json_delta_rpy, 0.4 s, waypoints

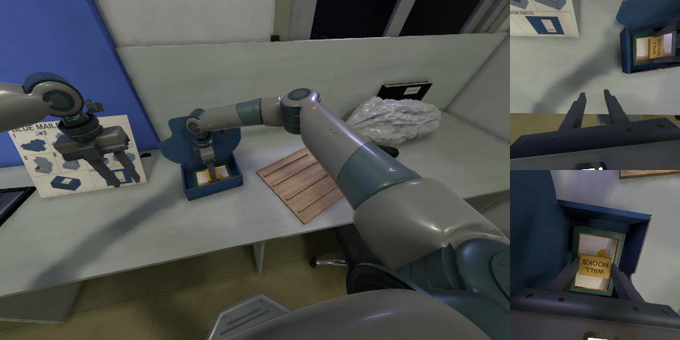R 689 -26 49, 0 0 -100, -100 -2 0, 74. L 587 227 213, 0 0 -100, 2 -100 0, 44. Base. Head -20 46. Camera 131 -27 612, 65 -24 -72, -34 -94 0

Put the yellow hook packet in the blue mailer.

{"right": {"position": {"x": 0.6, "y": 0.6, "z": 27.0}, "rotation": {"roll": -0.1, "pitch": 0.1, "yaw": 0.0}, "grip": 0.68}, "left": {"position": {"x": 30.7, "y": -19.5, "z": 11.0}, "rotation": {"roll": 1.0, "pitch": 2.5, "yaw": -25.3}, "grip": 0.31}, "base": {"forward": 0.1, "left": -0.1, "turn_left": 0.0}}
